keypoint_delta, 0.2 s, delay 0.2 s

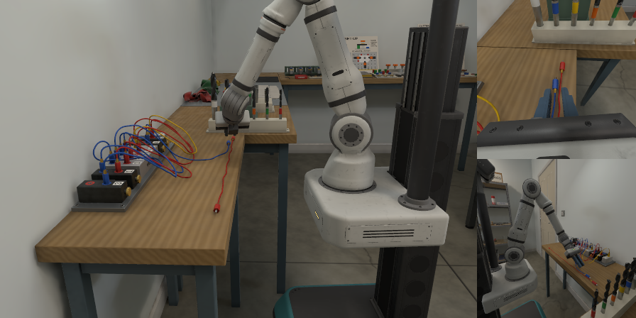R -35 349 1296, -9 64 77, 99 0 12, 18. Base. Camera 411, -1 33 94, 100 2 0

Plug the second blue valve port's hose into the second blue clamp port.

R484518525509502501520502496 B500500500
